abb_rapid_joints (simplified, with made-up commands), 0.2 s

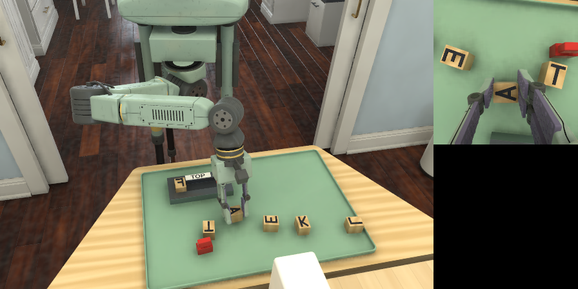R joints 43 108 -73 117 -84 86 59, 686 159 45, 33 11 -94, 31 -95 0, 35. Torso joints 565. Base. Camera 1259 126 750, -76 -2 -65, -2 100 0
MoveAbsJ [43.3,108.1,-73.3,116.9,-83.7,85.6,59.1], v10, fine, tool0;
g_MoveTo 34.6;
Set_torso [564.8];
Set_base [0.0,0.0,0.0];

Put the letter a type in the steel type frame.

MoveAbsJ [45.2,108.0,-69.3,116.2,-80.5,87.0,51.7], v150, fine, tool0;
g_MoveTo 0.9;
Set_base [0.0,-0.1,0.0];
